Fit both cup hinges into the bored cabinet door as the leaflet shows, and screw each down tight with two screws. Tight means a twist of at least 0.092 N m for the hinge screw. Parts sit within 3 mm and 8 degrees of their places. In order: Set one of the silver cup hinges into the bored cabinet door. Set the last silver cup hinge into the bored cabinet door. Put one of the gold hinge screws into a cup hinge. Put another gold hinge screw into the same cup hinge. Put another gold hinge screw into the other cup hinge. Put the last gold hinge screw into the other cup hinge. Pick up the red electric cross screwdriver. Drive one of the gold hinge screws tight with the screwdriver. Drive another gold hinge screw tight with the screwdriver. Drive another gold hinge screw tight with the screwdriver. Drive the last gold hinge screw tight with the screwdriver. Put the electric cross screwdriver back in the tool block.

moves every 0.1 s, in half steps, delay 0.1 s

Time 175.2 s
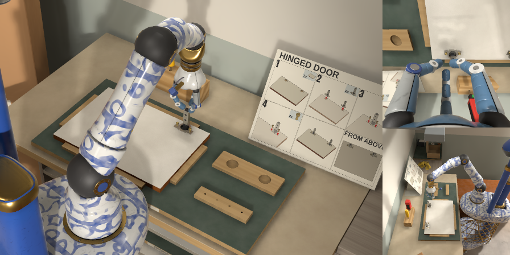C542 R518800614503600507457494590023t500480646i516510646m484509646e494703541

R492454551542532488500t500484500i514508500m486508500
R494468564549538485500t500483500i516509500m484509500
R496472577544544494500t500487500i513508500m487507500
R495472593533550508500t500492500
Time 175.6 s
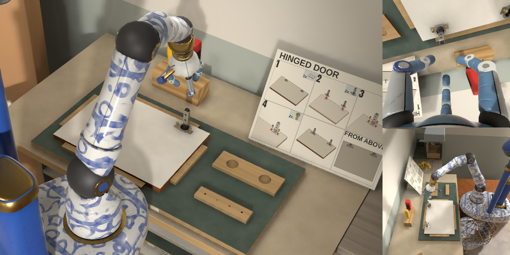C542 R517792630516592535485467593061t500461646i533519646m467519646e486698538

R496476603522556518500
R496480603517556522500
R496482596511552521500
R497484590501546514500
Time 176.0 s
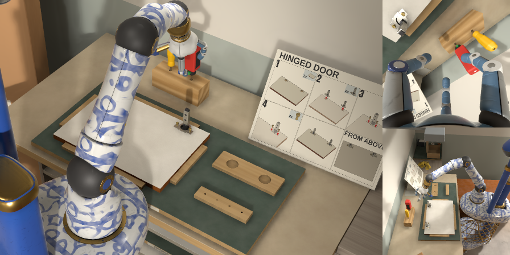C542 R516788649516591538524459588066t500459646i536521646m464520646e486705551

R499490576495538509500
R496494561495530509500
R498496543497522505500
R501498526498514503500
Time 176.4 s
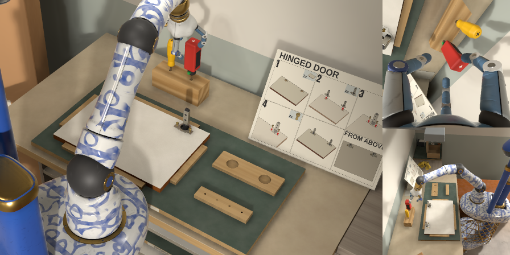C542 R516786663518594530547465581067t500459646i536521646m464520646e485717566

R499498513499508502500
R500498504
hold
hold
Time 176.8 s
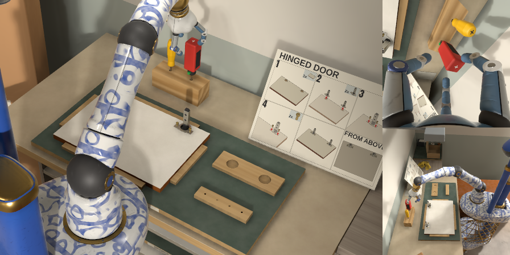C542 R515786665518594529550466580067t500459646i536521646m464520646e484719568

hold
R503508502
R508518507502502501500
R510530511
R513538513
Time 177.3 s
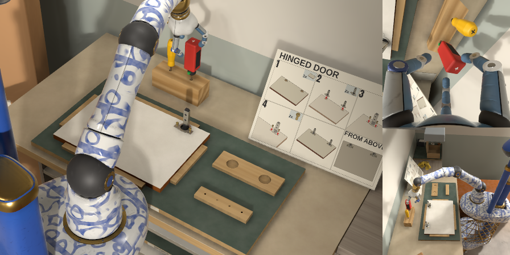C542 R517791666518594529551466579067t500459646i536521646m464520646e485721570

R513550517
R512560519
R510562518
R510556515
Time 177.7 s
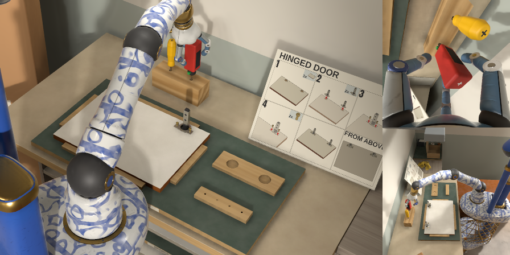C542 R520803670518594529551466579067t500459646i536521646m464520646e487729575

R508546514
R507534511
R505522508
R504512505
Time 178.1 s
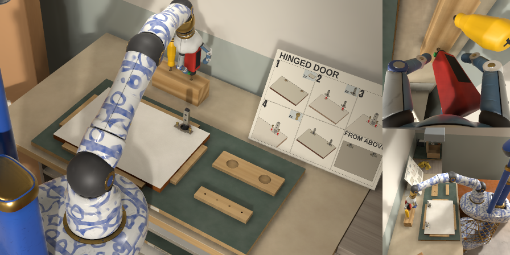C542 R521811673518594529551466579067t500459646i536521646m464520646e488734578

hold
hold
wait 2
Rt500505500i496497500m504498500
hold
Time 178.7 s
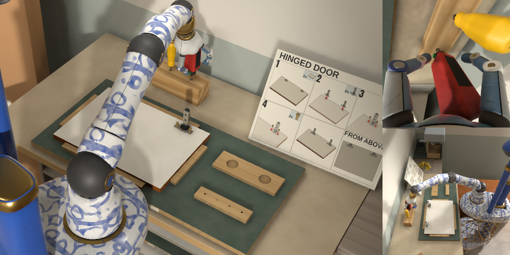C542 R521811673518594529551466579066t500459646i536521646m464520646e488735578

Rt500505500m504498500
Rt500505500i496498500m504498500
Rt500505500i496498500m504498500
Rt500504500i496498500m504498500
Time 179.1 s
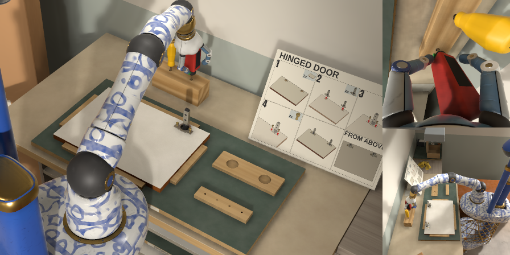C542 R521811673518594529551466579054t500466646i531518646m469518646e488735578

Rt500499500i496498500m504498500
R500500500i496498500m504498500
Ri501500500m501500500
Rt500514496i485491494m515492494
Rt500527490i470483484m529483484
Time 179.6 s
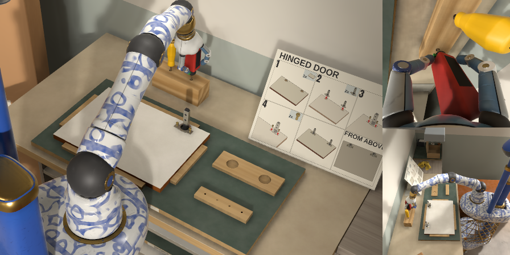C542 R521811673518594529551466579047t500467646i528515646m474515646e488735578

Rt500534483i460478473m539478473
hold
Rt500531484i462479474
hold
Rt500530485
hold
